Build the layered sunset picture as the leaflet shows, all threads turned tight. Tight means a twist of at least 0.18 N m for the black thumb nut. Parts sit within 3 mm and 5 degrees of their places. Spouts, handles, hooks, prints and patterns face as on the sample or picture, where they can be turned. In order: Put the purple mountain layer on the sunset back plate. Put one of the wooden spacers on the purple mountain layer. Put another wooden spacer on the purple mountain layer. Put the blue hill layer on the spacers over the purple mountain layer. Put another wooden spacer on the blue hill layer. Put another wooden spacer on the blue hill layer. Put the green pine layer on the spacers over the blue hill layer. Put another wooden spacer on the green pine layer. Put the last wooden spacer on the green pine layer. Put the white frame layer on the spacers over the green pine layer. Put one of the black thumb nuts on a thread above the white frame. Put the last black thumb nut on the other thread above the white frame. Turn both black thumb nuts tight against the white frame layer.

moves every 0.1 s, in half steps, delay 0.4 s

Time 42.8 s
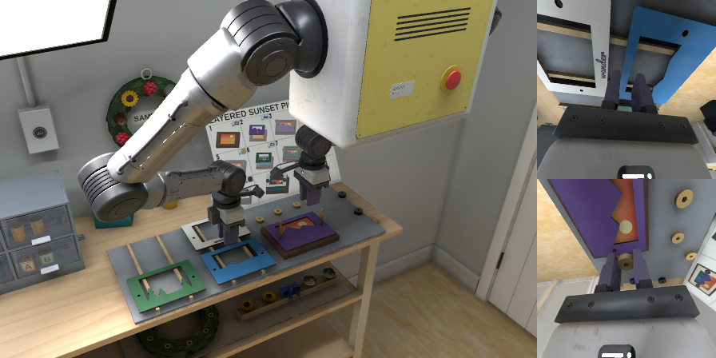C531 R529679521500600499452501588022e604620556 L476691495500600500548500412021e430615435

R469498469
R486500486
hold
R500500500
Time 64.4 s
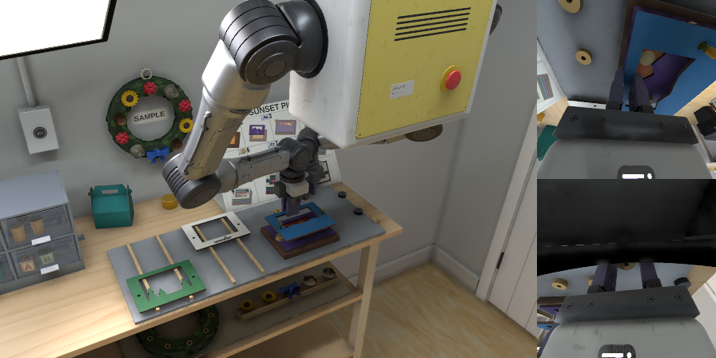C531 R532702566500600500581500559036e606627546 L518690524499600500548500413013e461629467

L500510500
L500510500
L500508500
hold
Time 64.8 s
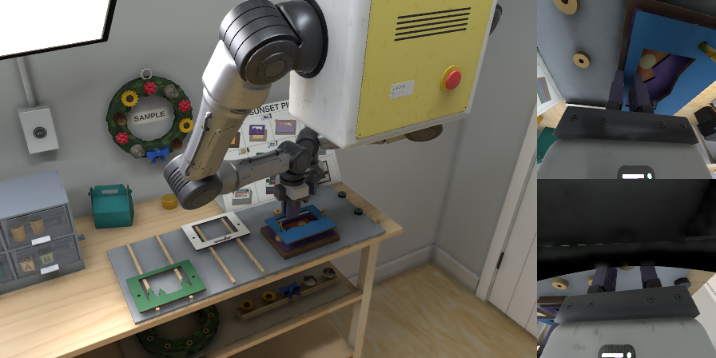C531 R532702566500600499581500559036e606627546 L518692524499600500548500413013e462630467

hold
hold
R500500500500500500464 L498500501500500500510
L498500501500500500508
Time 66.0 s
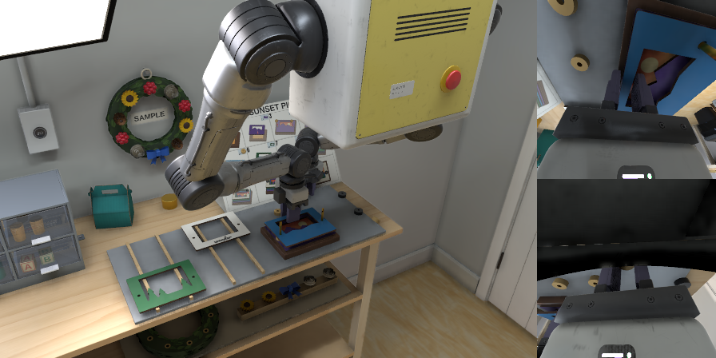C531 R532702566500600499581500559022e606627546 L518694524499600500548501413021e462630467

L500488500
R500498500 L500478500
R500488500 L497474499
R499474496 L494474496
R492450479500498500500 L477484485
R485432459 L456496473
R476426430500496500500 L434502458
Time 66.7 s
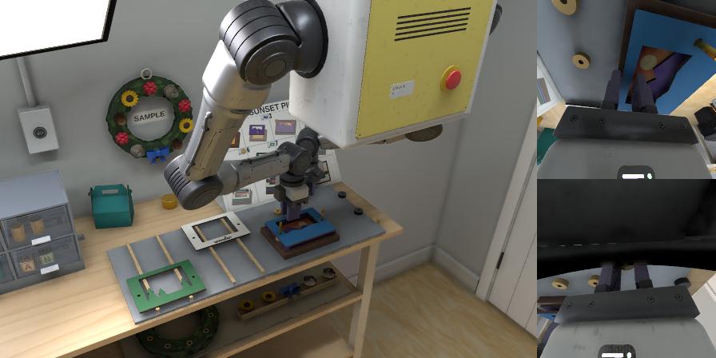C531 R532701566500600499581500559022e606627546 L518691524499600500548501412021e461630467

R469428409499494498500 L418500449
R465448398499494498500 L409500444
R464468396500494500500 L409500444
R466486395500494500500e465520468 L412500445
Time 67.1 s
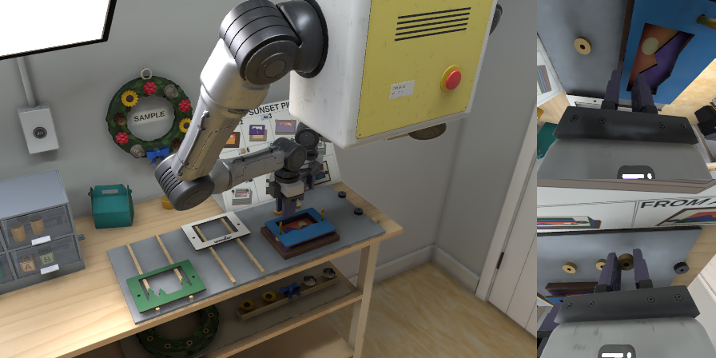C531 R530691561500600500580500560022e608626547 L513688521499600500548501413021e456628464

R466498395499494498500e460522466 L412500445
R464502396500494500500 L410500446
R465500398498494501500 L412502445
R468500401498494501500 L412502445
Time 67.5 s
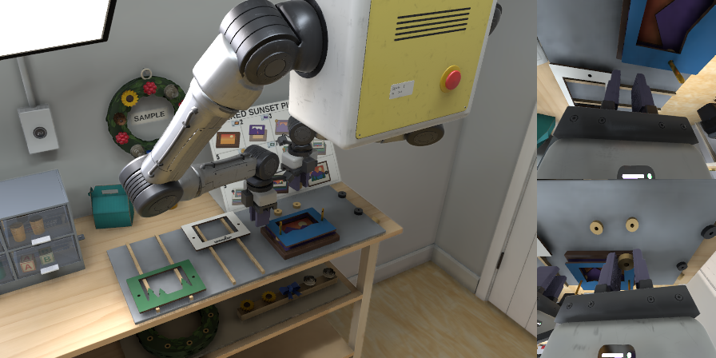C531 R523680541500600500577500563022e605629542 L494688509499600500548501412021e442623450

R470500411500494500500 L411500448
R477500432 L410500446500502500500
R485500459500498500500 L412500445e463440450
R494500483 L412500447
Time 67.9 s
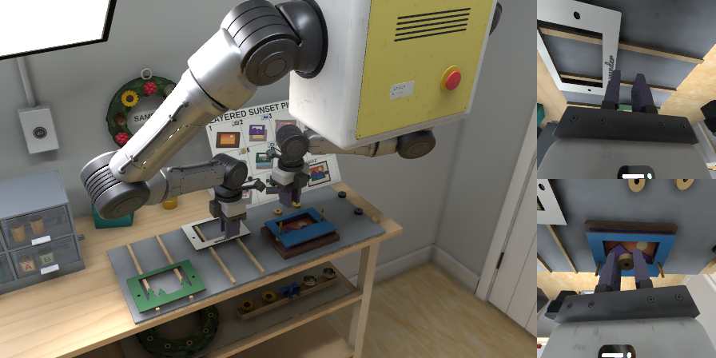C531 R516679518500600500575500567022e596634533 L475688497499600500548501412021e429614435

L413500449
L420502450
L431502457
L454508472
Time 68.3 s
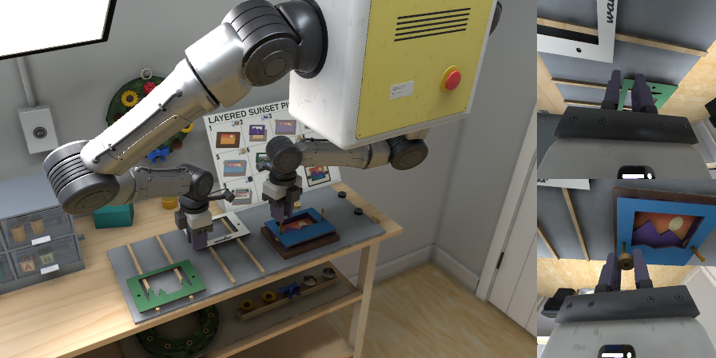C531 R511679503500600500572500569022e589637525 L455689485499600500548500412021e421602423

L476516486
L492512496
hold
L500500500
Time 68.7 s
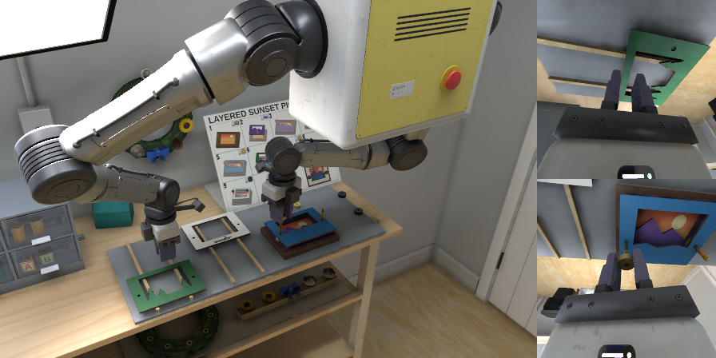C531 R511679502500600500572500569022e589637525 L438689475500600500548501412021e416591414

hold
hold
R499504498
R499508498
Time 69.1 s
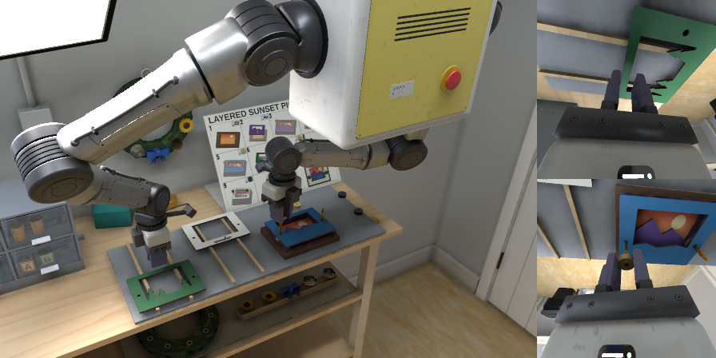C531 R511679503500600500572500569022e589637525 L435691473499600500548501412021e416591414

R499510498500498500500
R500510500
R500510500
R500512500
R500512500
R500512500
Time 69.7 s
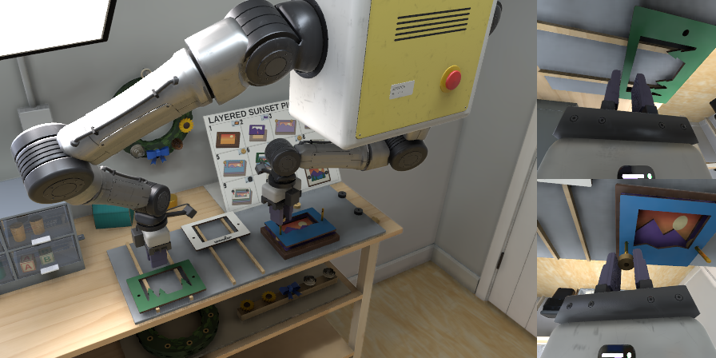C531 R510681502500600500572500569022e589637524 L435691473499600500548501412021e416591414

R500510500
R500510500
R500512500
R502512499
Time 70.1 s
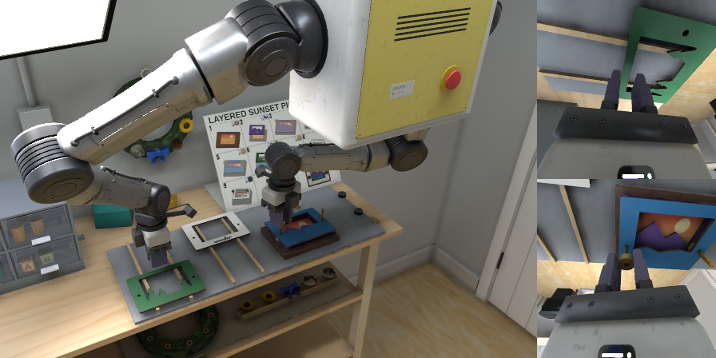C531 R510683502500600500572500570022e589637524 L435691473499600500548501412021e416591414

R500510500
R500510500
R500510500
R500512500
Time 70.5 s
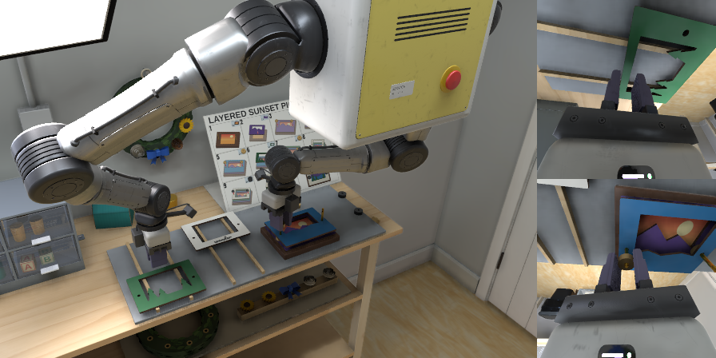C531 R510686502500600500572500570022e589637523 L435691473499600500548501412021e416591414

R501512502
R500510500
R500510500
R500512500
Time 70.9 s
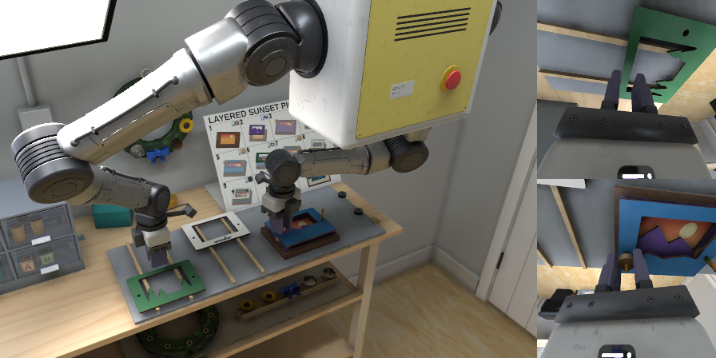C531 R511688502500600500572500570022e589638523 L435691473499600500548501412021e416591414

R500510500
R500508500
hold
R500502500
